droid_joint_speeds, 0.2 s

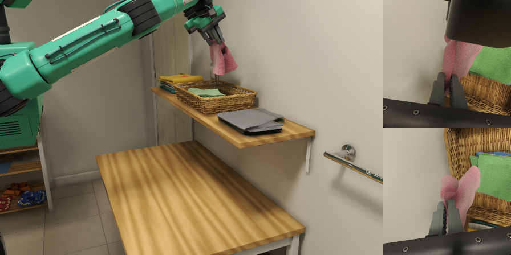R joints 116 5 -98 49 97 -72 -47, 820 13 614, 54 16 -83, -84 0 -54, 5. L joints 104 17 -74 58 78 -83 -53, 823 102 607, 52 -18 -83, -85 0 -53, 9. Torso joints 721. Base. Camera 228 -1192 679, 34 89 -30, 93 -37 -2

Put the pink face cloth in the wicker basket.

[-0.05, 0.04, -0.23, 0.11, -0.06, 0.36, 0.08, 1.00, -0.14, 0.04, -0.06, 0.12, -0.22, 0.31, 0.08, 0.94, -0.001, 0.000, 0.000, 0.00]
